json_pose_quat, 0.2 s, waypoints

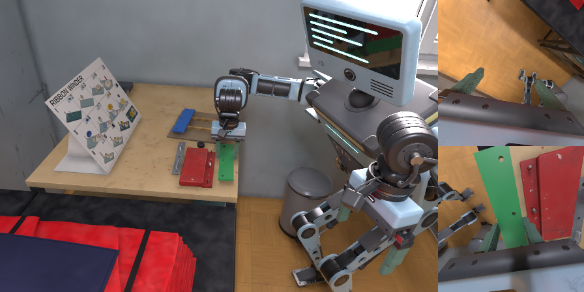R 508 -158 65, 0 0 -100, 94 -33 0, 49. L 443 402 256, 0 0 -100, 0 -100 0, 110. Base. Camera 819 681 698, -26 -79 -56, -96 29 4
{"right": {"position": [0.508, -0.158, 0.065], "rotation": [0.002, -0.816, -0.578, 0.000], "gripper": 0.049}, "left": {"position": [0.443, 0.402, 0.256], "rotation": [0.000, -1.000, 0.000, 0.000], "gripper": 0.110}, "base": [0.000, 0.000, 0.000]}

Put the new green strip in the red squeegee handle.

{"right": {"position": [0.528, -0.173, 0.062], "rotation": [0.001, -0.817, -0.577, 0.001], "gripper": 0.039}}
